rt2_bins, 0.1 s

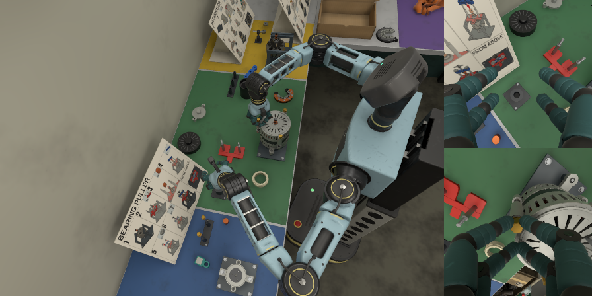R 459 -19 172, -7 5 -100, -65 -76 0, 5, tips 19 -12 129, 19 9 131, -19 5 130, -19 -5 130. L 495 297 236, 61 -28 -74, -42 -91 0, 47, tips 19 32 131, 19 -32 131, -19 -32 131, -19 32 131. Base. Camera 168 585 1198, 32 -36 -88, -87 -48 -12

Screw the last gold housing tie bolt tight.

0 128 128 128 128 128 123 255 128 128 128 128 128 128 128 128 128 128 128 128 128 128 128 128 128 128 147 128 128 128 128 128 128 128 128 128 128 128 128 128 128 128
